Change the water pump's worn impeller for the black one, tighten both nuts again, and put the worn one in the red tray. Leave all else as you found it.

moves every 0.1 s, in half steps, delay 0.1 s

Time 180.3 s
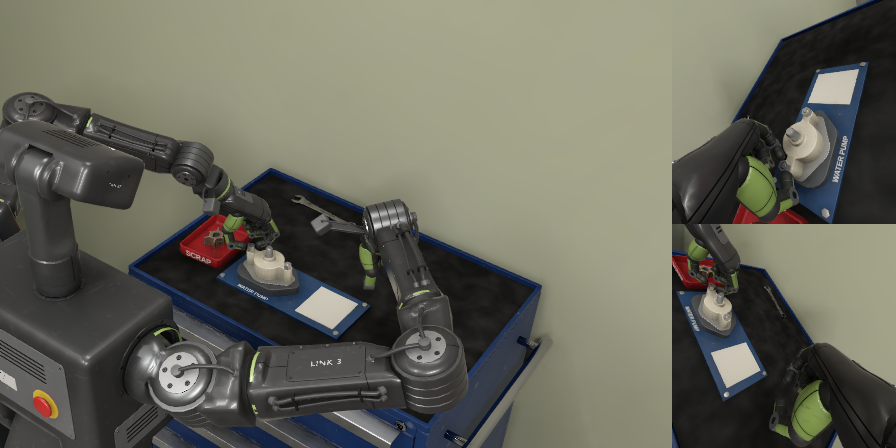C536 R530752554500600501505499600010t517529607i518564608m506544574r490540566l479539560e542707455 L476774597500600500405500469008t518470606i518437608m506456573r490460563l479461559e377711600

L497498501500408500500r500500502
L496498498500398500500r500500502
L496498498502388501500m500500501e592486478
L496498498502382501500
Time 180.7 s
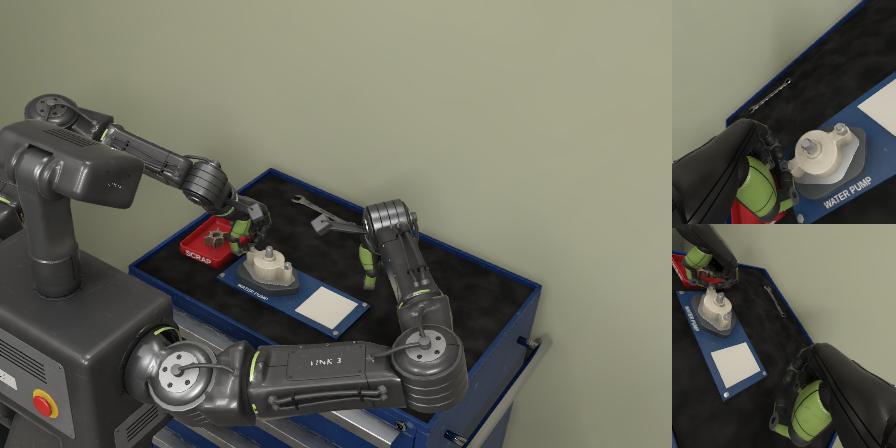C536 R530752554500600500505500600010t517529607i518564608m506544574r490540566l479539560e542707455 L476774598500600499450500414008t518470606i518437608m506456574r490460566l479461560e387711599

L496496498502382501500t499495500i500505500e601504464
L496498495500384500500
L496498495499396502500e584512460
L495500497499436502500t501498499i500501499m500500499
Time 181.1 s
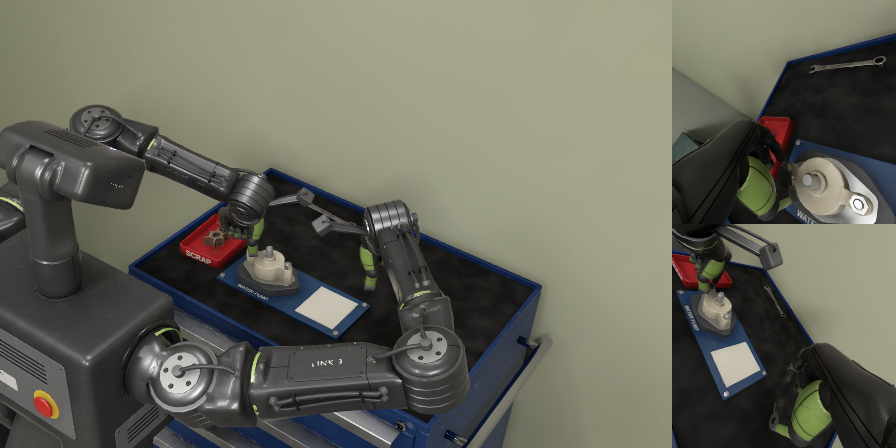C536 R530752554500600500505499600010t517529607i518564608m506544574r490540566l479539560e542707455 L476774597501600500533500406003t517467607i518441608m506456574r490460566l479461560e408711593

L496498500500490500500t501499498m500500498r500500498l500499499e514488489
L495500502500550500500t501497498i500502498m500500497l500499498e470470510
L495500504500596500500r500500498
L495500502499614502500i500503499r500499498l500500498
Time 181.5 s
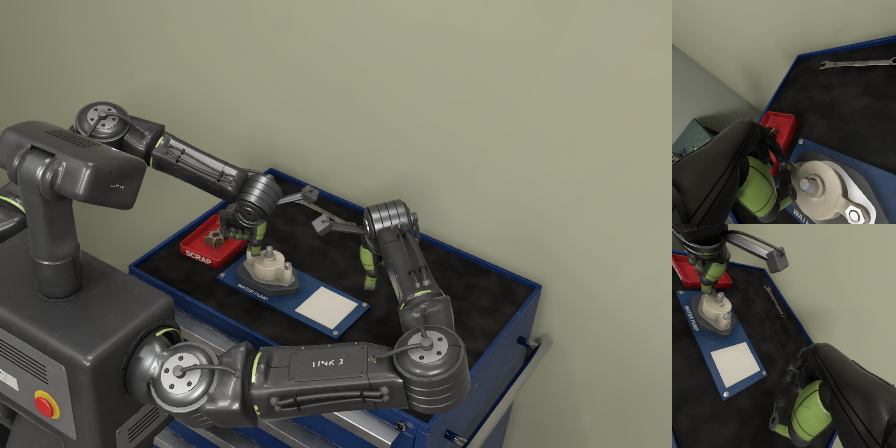C536 R530752554500600501505499600010t517529607i518564608m506544574r490540566l479539560e542707455 L476774597500600500525500403002t518466605i518441606m507456572r490460564l479461558e411708591

L496500503499616502500t500495498m500500498r500499498
L499500502498618499500i501504499r500499498l500500498
L497500501498616499500t500494498m500500498r500500498
L497500501500604500500t500493497i501505498m500500498e424516517
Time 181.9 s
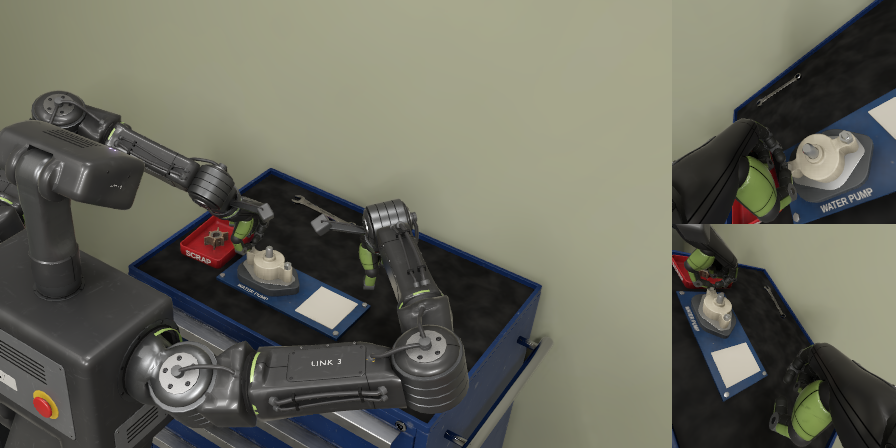C536 R530752554500600501504499600010t517529607i518564608m506544574r490540566l479539560e542707455 L476774598500600500442500419002t518466606i519442607m507456570r490459562l478461556e391708598

L498500499500590500500t500492497i501506498m500500498r500500498l501499499
L498500499499584497500t500492496i501507497m500500498l501499498
L498500499499578497500t500491496m500500498r500499498
L499500497499574497500t501491495i501508496m500500498l500499498
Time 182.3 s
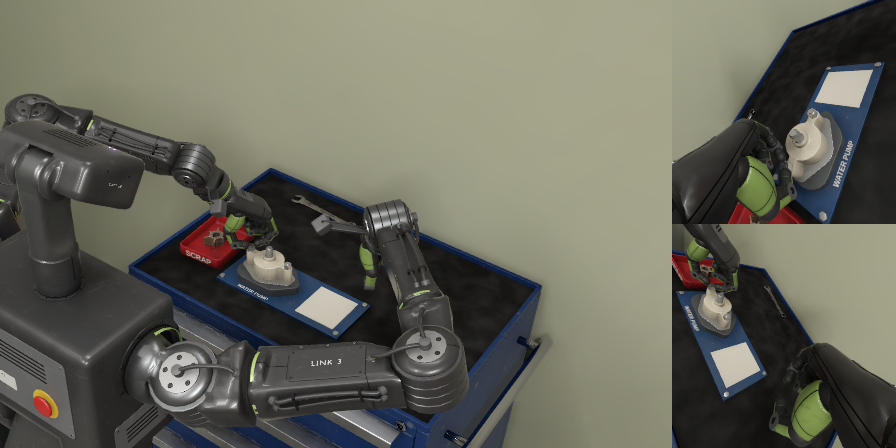C536 R530752554500600501505499600010t517529607i518564608m506544574r490540566l479539560e542707455 L476774598499600500404500472002t518465606i519441607m507456568r490459560l479460554e378712601

L499498497498568499500t501493496i501507497
L499498497498540499500t500498499i500502499m500500501l500500501
L498500499501508498500t500501500i500499500r500501501
L496500498501470498500t500503500i500496500
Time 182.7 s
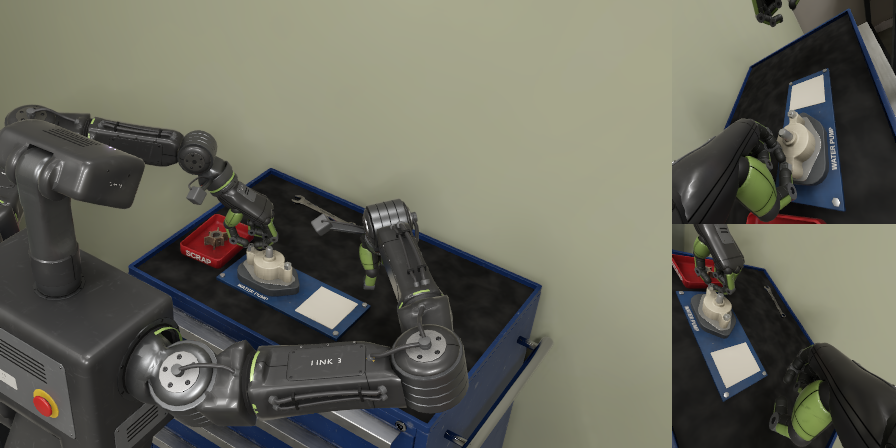C536 R530752555500600500505500600010t517529607i518564608m506544574r490540566l479539560e542707455 L476774598500600500400500510002t518466606i518442607m507456567r490458559l479459554e377718602

L496500500500442500500t500503500e499480497
L496500500500430500500
L496498500500424500500m500500503r500500502l500500501
L498498499500418500500t500501500m500500505l501502503
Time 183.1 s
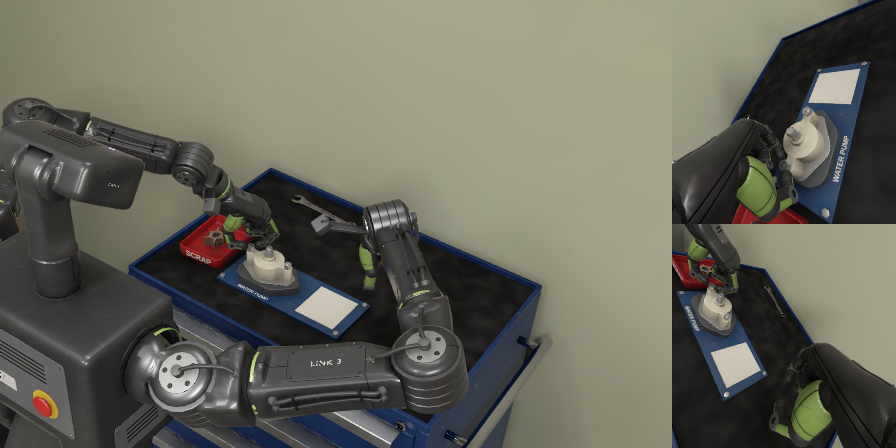C536 R530752554500600501505499600010t517529607i518564608m506544574r490540566l479539560e542708455 L476774598500600500405500468007t518468606i518438607m507456568r490459560l479459555e377714601

L498498499500414500500i499499500
L496498498500402500500m500500503r500500502l500501503
L496498498502390501500m500500502l500500502
L496498498502384501500r500500502e602494472
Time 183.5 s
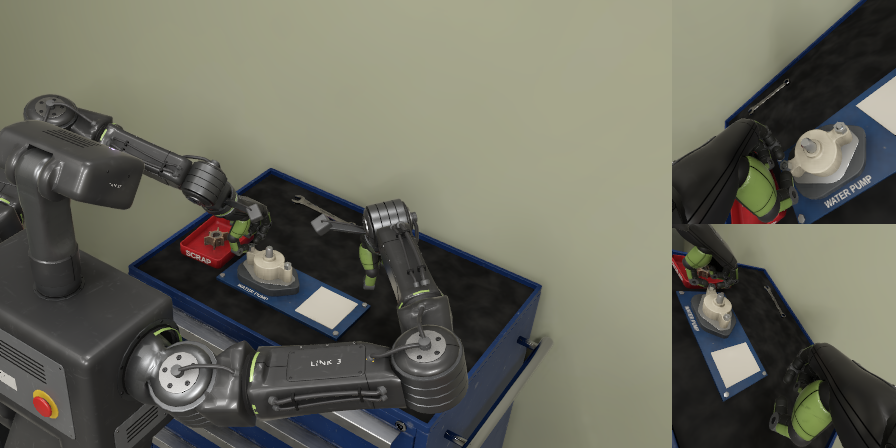C536 R530752554500600500505500600010t517529607i518564608m506544574r490540566l479539560e542707455 L475774598500600500448500414008t518469606i518437607m507456573r491459563l479461558e387711599

L497498496500384500500t500495500i501504500r500500503l500500501
L497496496500384500500l500500501
L496500495499392502500t500501500i500504500e588502455
L495500497499430502500t501499499i500501500
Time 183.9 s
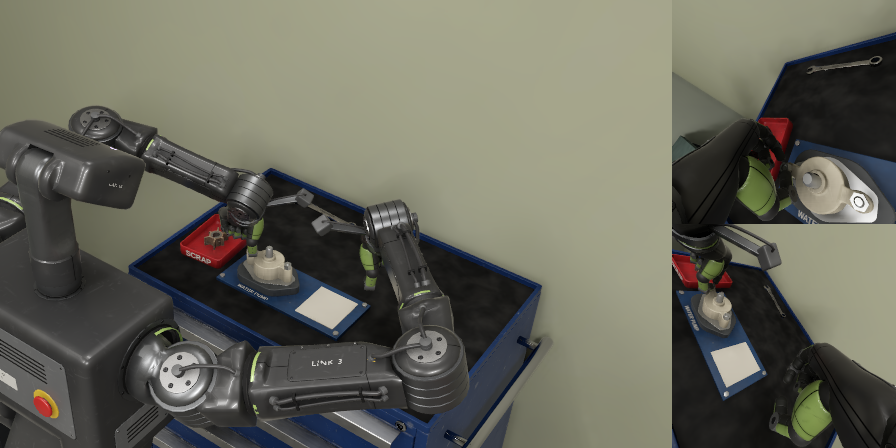C536 R530752554500600500505500600010t517529607i518564608m506544574r490540566l479539560e542707455 L476774597501600500532500405004t517467607i519440607m507456574r491459566l479461559e408712593

L496498498500484500500t501492496i501506497m500500498r500500498l500500498
L496498500500544500500t502483492i503513492m500500497r499500497l501500497e474484511
L495498502499592502500t502482490i503516490m500500497
L495500504497612501500t502486492i502512492m500500497r500500497l501499497
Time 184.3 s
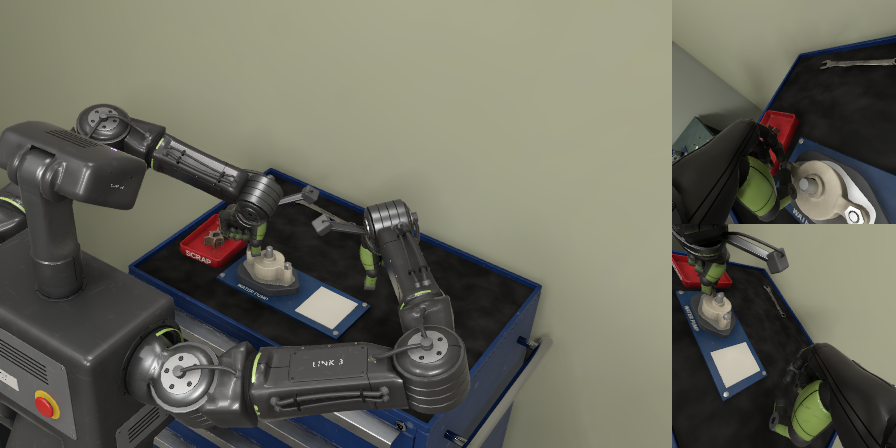C536 R530752554500600501505499600010t517529607i518564608m506544574r490540566l479539560e542707455 L476774597500600501527501404001t518465606i521442607m507456571r490459564l479461557e411710591

L498500504497618501500t501486492i499512493m500500497r500500497
L498500504500618500500t501487493m500500497l501500498
L499500502500616500500i499511494m500500497r500500497l500500498e406514526
L497500501498604499500t501488494i501510494m500500497l500500498
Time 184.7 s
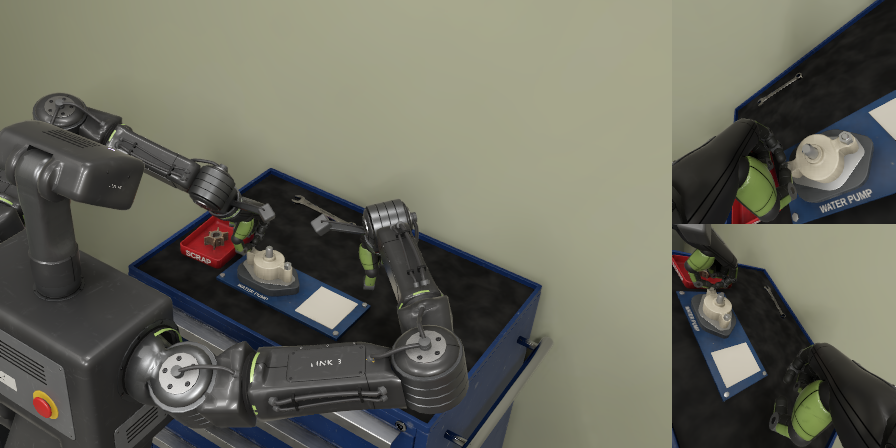C536 R530752554500600501505499600010t517529607i518564608m506544574r490540566l479539560e542707455 L476774597499600500443500418002t518465606i519442607m507456568r490459561l479460555e392709598

L497500501498590499500t501489494i501509495m500500497r500499497l500500498
L497500501499584497500t501491495i501508495m500500497l500499498e461518507
L497500501499580497500i502508496r500499498
L498500499499574497500m500499498r500499498
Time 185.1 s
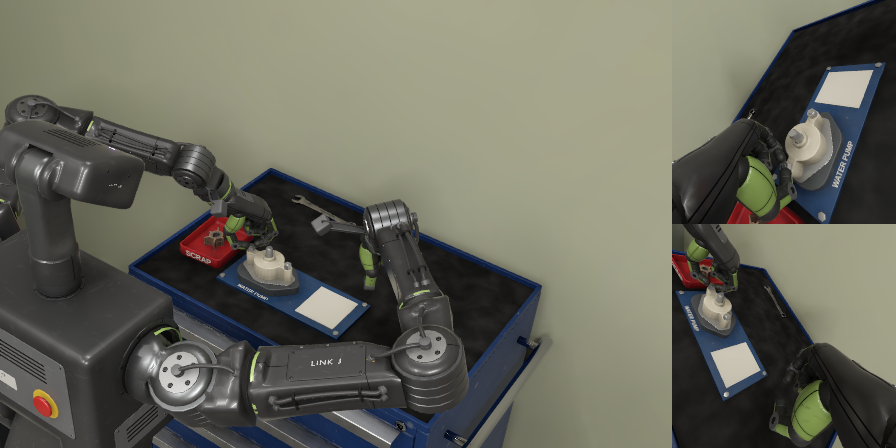C536 R530752554500600500505500600010t517529607i518564608m506544574r490540566l479539560e542707455 L476774598499600500404499472002t518465606i518441607m507456564r490459558l479460552e378712601

L498498499499568497500t500494497i501506497m500499499r500499499
L498498499499544497500t500498499i500502499m500500501r500500501
L498498499500508500500t500501500i499499500
L497500501500470500500t500503500i499497500
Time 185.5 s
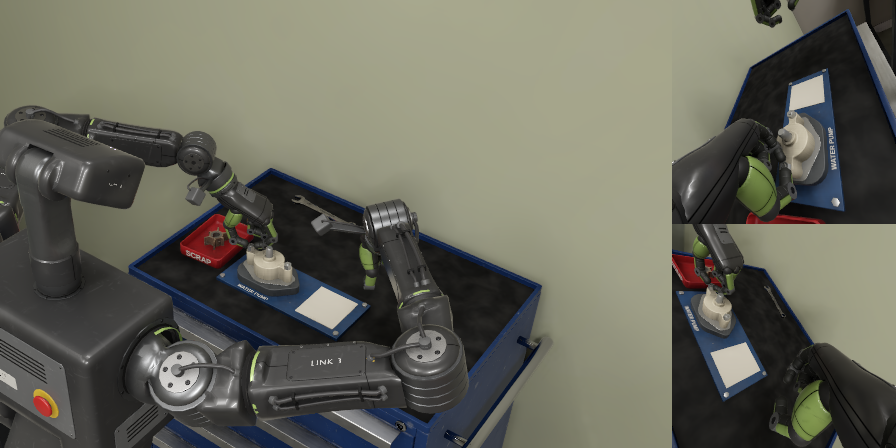C536 R530752555500600500505500600010t517529607i518564608m506544574r490540566l479539560e542707455 L476774598500600500401500510002t518465606i518441607m507455564r490458557l478459552e377718602

L496500500500442500500t500504500i499496500
L496498500500430500500
L496498498500424500500m500500501l500501501
L496498498500418500500m500501505r500500503l500501504
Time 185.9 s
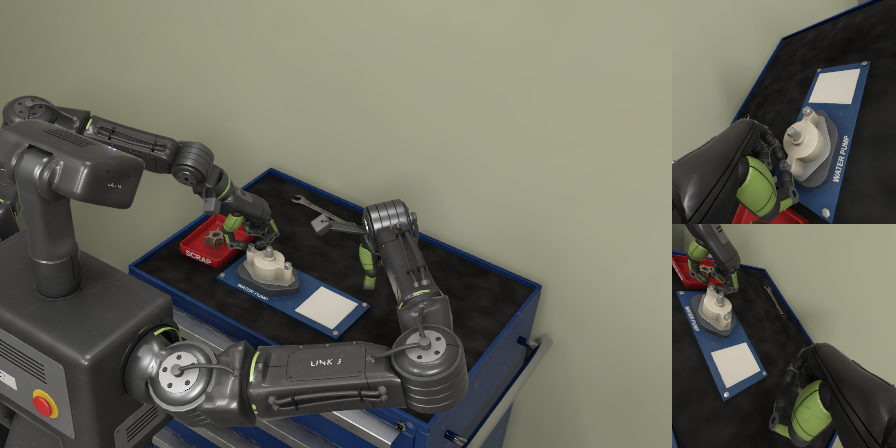C536 R530752554500600501505499600010t517529607i518564608m506544574r490540566l479539560e542707455 L476774598499600500405499468007t518469606i518437607m507456564r490458558l478459552e377713601

L498498499500414500500m500501507r500500504l500501503
L498498499500402500500m500501507r500501503
L496498498502390501500m500500505r500500502l500500503
L496498498502384501500r500500502e600494471
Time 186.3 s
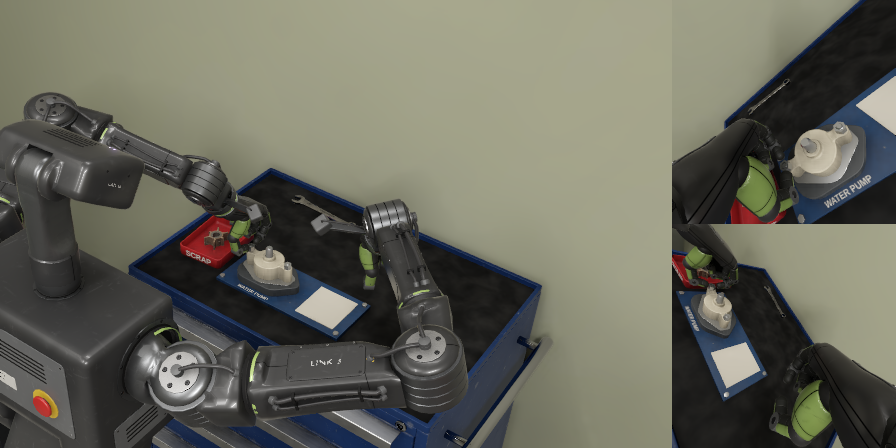C536 R530752554500600500505500600010t517529607i518564608m506544574r490540566l479539560e542707455 L475774598500600499448499415007t518469606i518437607m507457572r490459561l478461555e387710599

L497496496502382501500t499495500i500504500m499499502r500501505l501500504
L497496496500382500500
L496498495500392500500t500501500i501505500e584510460
L495500497499432502500t501497498i500502498m500500499r499500500
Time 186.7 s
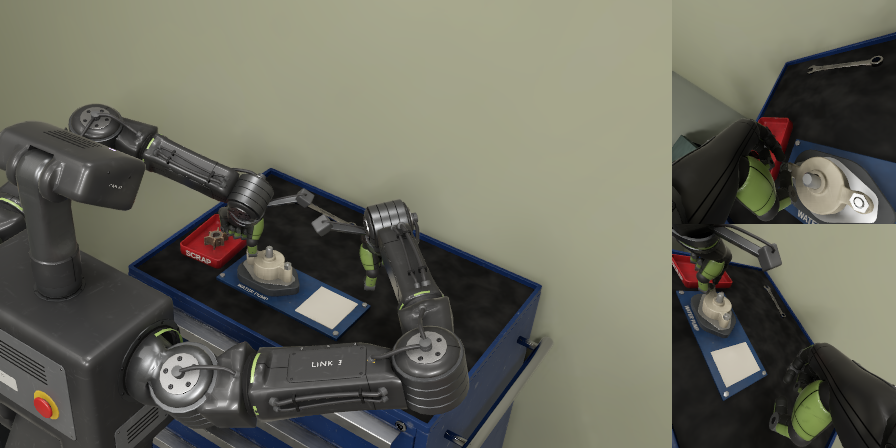C536 R530752554500600501505499600010t517529607i518564608m506544574r490540566l479539560e542708455 L476774597501600500532500405004t517467606i518440608m506456574r491460566l479461559e408711593

L496498498499484502500m500500498r500499498l500500499e517492489
L496500500499544502500t500495499i500502499m500500497r500500497l500500498e476476508
L495500502500592500500r500500497
L495500502498612499500t500496499r500500498l500500498
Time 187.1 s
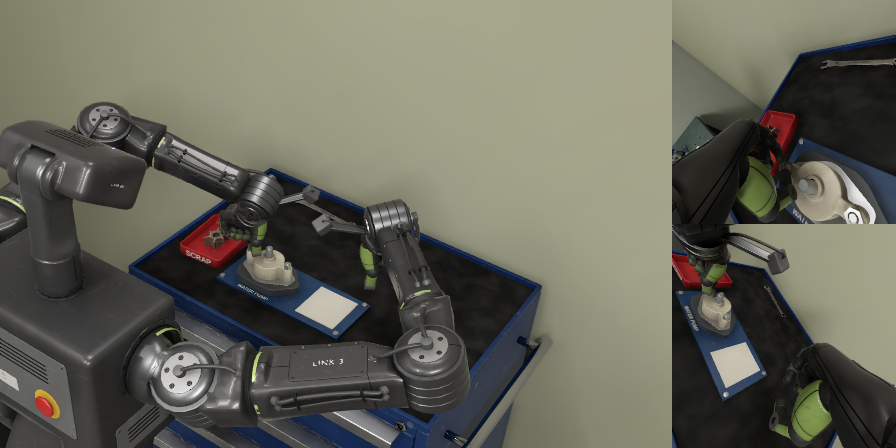C536 R530752554500600500505500600010t517529607i518564608m506544574r490540566l479539560e542707455 L476774597500600501527501404002t518466606i519442606m506456572r490460564l479461558e412708590

L495500502497618501500t500494498i500503499m500500499r500499498
L496500503497620501500t500494497i501504498m500500498l500500498
L497502501498616499500t500493497i501505498r500499498e406514526
L497500501501602498500i501506498m500500498l500499499
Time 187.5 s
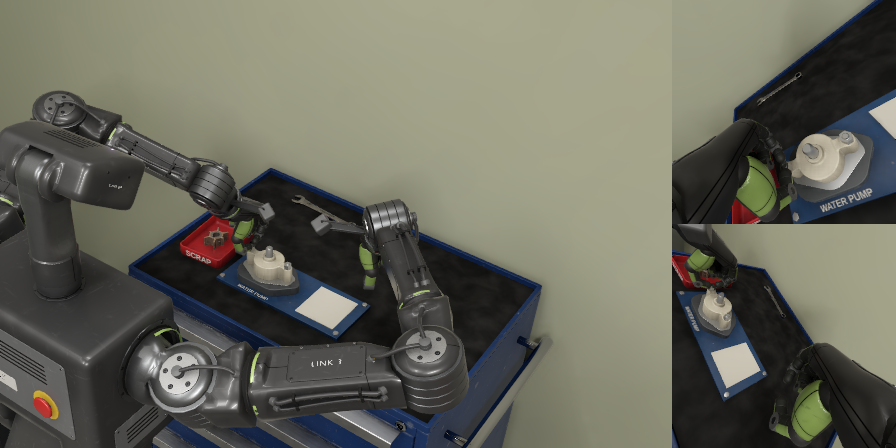C536 R530752554500600501504499600010t517529607i518564608m506544574r490540566l479539560e542707455 L476774598499600499443499418002t518466606i519442607m506456570r490459562l479460556e392708598

L498500499501590498500t500492496m500500498r500500498l500499499
L498500499498584499500t500492496i501507497m500500498l500499498
L498500499498580499500t500491495i501508496m500499498r499499498e477520506
L498500499499574497500i502509496m500499498
